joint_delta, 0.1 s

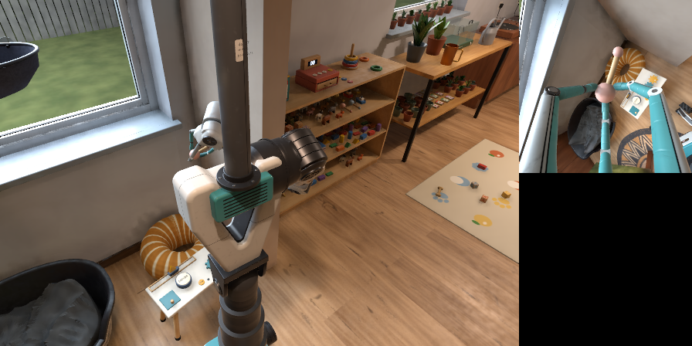R joints 32 30 -37 133 26 -103 -134, 588 -142 953, 56 12 -82, -81 -8 -57, 34, tips 0 -24 199, 21 12 199, -20 12 199. Torso joints 361. Base. Camera -458 233 1726, 65 -43 -63, -55 -84 0

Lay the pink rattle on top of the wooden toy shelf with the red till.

R505494493492496500500485t500509498i487492496m512493496 B461469500
